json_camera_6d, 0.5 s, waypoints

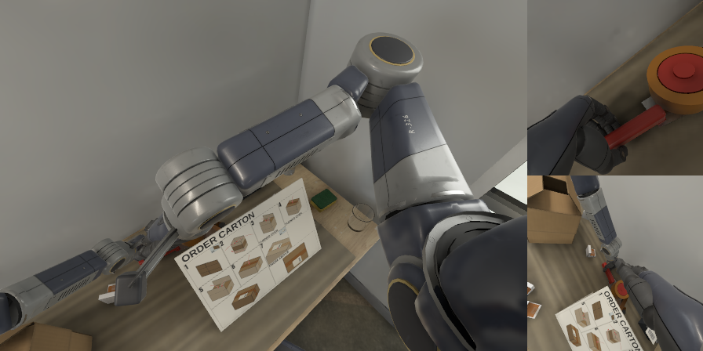R -133 148 423, 19 69 70, -89 -18 42, 28, tips 56 104 74, 26 140 101, 4 153 102, -18 145 98, -40 123 85. L -379 278 807, 25 69 68, 48 52 -70, 24, tips 15 -26 124, 19 -66 125, 4 -66 125, -13 -65 121, -28 -64 109. Base. Head -20 50. Camera 840, 0 -64 -77
{"right": {"position": [-0.133, 0.148, 0.423], "rotation": [-0.421, 0.697, -0.581, -0.887, -0.183, 0.423], "gripper": 0.028, "thumb": [0.056, 0.104, 0.074], "index": [0.026, 0.140, 0.101], "middle": [0.004, 0.153, 0.102], "ring": [-0.018, 0.145, 0.098], "little": [-0.040, 0.123, 0.085]}, "left": {"position": [-0.379, 0.278, 0.807], "rotation": [0.838, -0.505, 0.206, 0.485, 0.518, -0.705], "gripper": 0.024, "thumb": [0.015, -0.026, 0.124], "index": [0.019, -0.066, 0.125], "middle": [0.004, -0.066, 0.125], "ring": [-0.013, -0.065, 0.121], "little": [-0.028, -0.064, 0.109]}, "base": [0.000, 0.000, 0.000], "head": [-0.350, 0.872]}

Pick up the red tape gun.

{"right": {"position": [-0.133, 0.147, 0.424], "rotation": [-0.421, 0.697, -0.580, -0.887, -0.183, 0.424], "gripper": 0.027, "thumb": [0.056, 0.104, 0.074], "index": [0.026, 0.143, 0.097], "middle": [0.004, 0.153, 0.103], "ring": [-0.018, 0.145, 0.098], "little": [-0.040, 0.123, 0.085]}, "left": {"position": [-0.378, 0.278, 0.807], "rotation": [0.838, -0.506, 0.206, 0.485, 0.517, -0.705], "gripper": 0.044, "thumb": [0.015, -0.017, 0.124], "index": [0.020, -0.076, 0.125], "middle": [0.004, -0.076, 0.125], "ring": [-0.013, -0.076, 0.122], "little": [-0.028, -0.079, 0.109]}, "base": [0.000, 0.000, 0.000], "head": [-0.352, 0.872]}
